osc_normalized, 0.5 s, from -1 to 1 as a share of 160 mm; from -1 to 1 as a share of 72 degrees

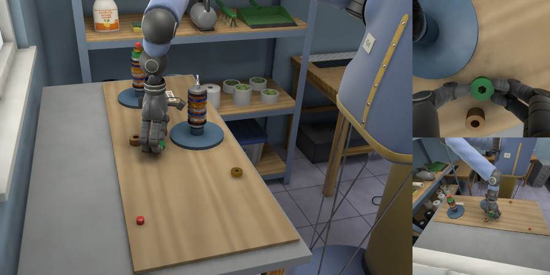R 738 -75 18, 0 1 -100, 32 95 1, 36, tips 0 -30 158, 15 29 160, -15 29 160. Base. Camera 732 974 668, -11 -85 -51, -99 12 2

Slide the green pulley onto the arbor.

[-0.021, -0.012, 0.308, 0.001, 0.000, 0.031, 0.72, 0.000, 0.000, 0.000, 0.000, 0.000, 0.000, 0.000, 0.000, 0.000, 0.000, 0.000, 0.000]
